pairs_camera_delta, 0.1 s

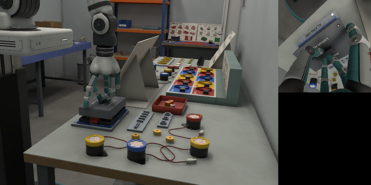R -121 18 964, -3 96 27, 97 10 -24, 11, tips 0 -16 146, 89 -29 145, 7 10 146, -7 10 146, -89 -29 145. Base. Camera 1168, 4 -96 -28

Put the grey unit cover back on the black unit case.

position x=+0 y=+3 z=+1 grip=-11 thumb thumb_x=+0 thumb_y=+8 thumb_z=-4 index index_x=+0 index_y=+0 index_z=+0 middle middle_x=-3 middle_y=-8 middle_z=-4 ring ring_x=+2 ring_y=-6 ring_z=-3 little little_x=-1 little_y=+0 little_z=+0
